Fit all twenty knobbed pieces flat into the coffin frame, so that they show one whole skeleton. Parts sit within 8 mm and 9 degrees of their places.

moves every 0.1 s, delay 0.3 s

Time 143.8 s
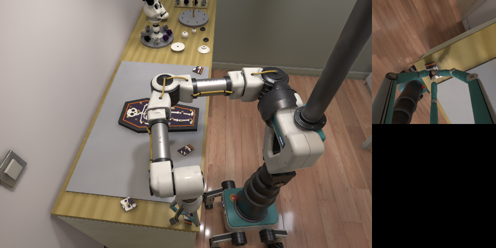C553 R498717311500600500454500589026t500480699i517509700m483510700e479647397

hold
hold
hold
R501505500t500505500i495498500m505497500
R501511500t500510500
R501514500t500504500i495498500m505497500
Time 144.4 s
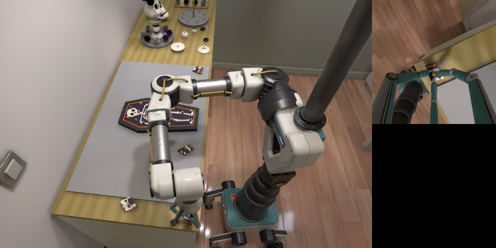C553 R498718311500600500454500589026t500480699i517509700m483510700e479648397

R501512500t500504500i496497500m504497500
R502507499t500503499i494496498m507496498
Rt500515495i482489492m518489492
Rt500502499i496498498m504498498
Rt500509497i487493495m513493495
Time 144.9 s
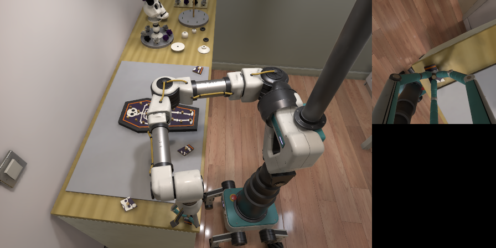C553 R498723311500600500454500589010t500488699i510506699m491505700e479651397

R501499499t500516494i478487490m521488490
R501498499t500521491i472484486m528484486
R501494499
R501489500t500519492i474485487m526485487
R500481503500503500500
R499474510500507500500t500519492i473483486m527484486
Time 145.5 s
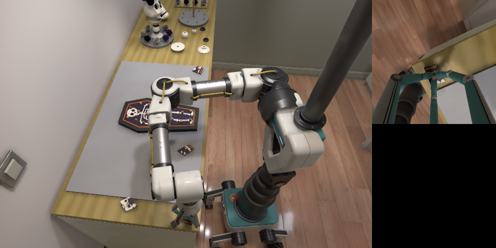C553 R498723311500600500454500589006t500491698i508505698m492505699e479651397

R496470524500517500500
R493472539500527500500
R488479556500539500500
R485488570500548500500
R484494579501555500500t500520492i472483486m528484486
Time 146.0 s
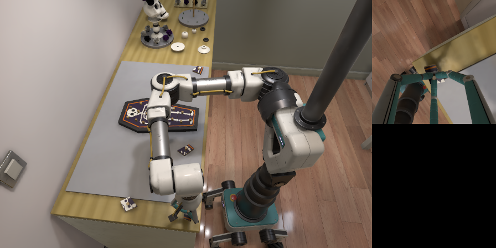C553 R497715314500600500461500592005t500491698i508505698m492504699e479646401

R484497582501558500500
R484498582501559500500
R483499582500558500500e534500585
R483499582500558500500t500519492i473484486m527485486e541500582
R483499582501558499500e547499579
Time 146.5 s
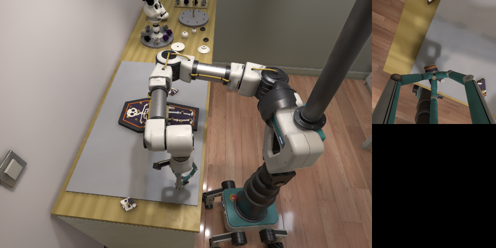C553 R491710343500600500529500596005t500491698i508505699m492504699e482644431

R484499582501559499500
R484499582501559499500
R484499582501559500500i472484486
R483499582501558500500
R483499583501558500500
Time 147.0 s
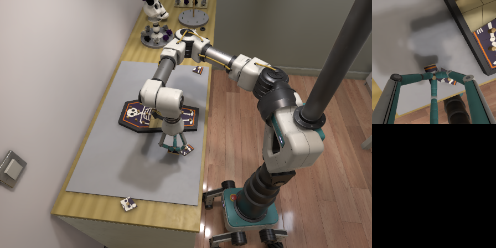C553 R483710379500600499592500539005t500491698i508505699m493505699e500644466

R483499582501558500500
R484499579501555500500
R486499572501551500500
R489503558501541500500
R492508543501531500500
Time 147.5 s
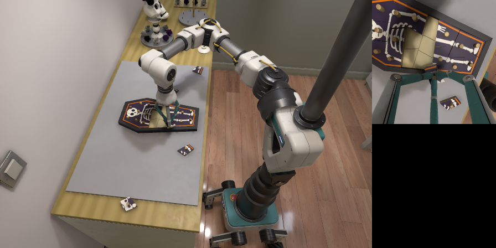C553 R475710419500600499585499447005t500491698i508505699m493505699e529647491

R495511525501518500500
R498511511501509500500
R499507503
R501502499501501501500
R501499499e504497502
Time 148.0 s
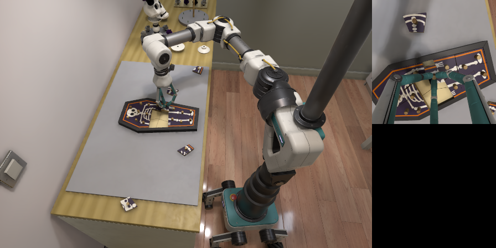C553 R471713440500600499549499413005t500491698i508505699m493505699e539648496

hold
hold
hold
R500501498500498500500
R500502498500497500500
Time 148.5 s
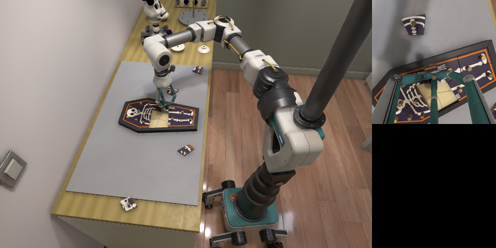C553 R470714441500600500546500411005t500491698i508505699m493505699e539648496

R500504498
R500505499
R501506499
R502506500
R502504500
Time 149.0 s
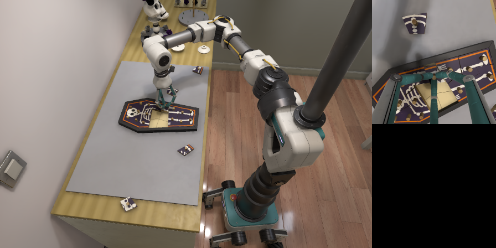C553 R470715440500600500549500413005t500491698i508505699m493505699e539648496

R502502501
R502500500
Rt500518493i471484485m528485486
hold
R501499499
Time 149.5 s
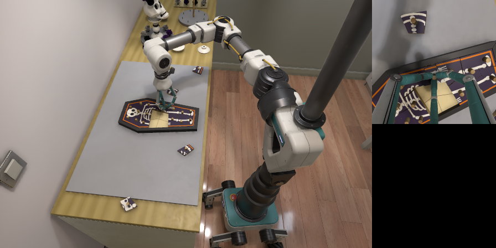C553 R470718441500600500549500413005t500491698i508505699m492505699e540649496

hold
Rt500514495i479487490m522489490
Rt500505498i493496497m508496497
R501498499t500499500i501500500m499500500
R501497499t500499500i501501500m499501500
R501496499t500499500i501501500m499501500
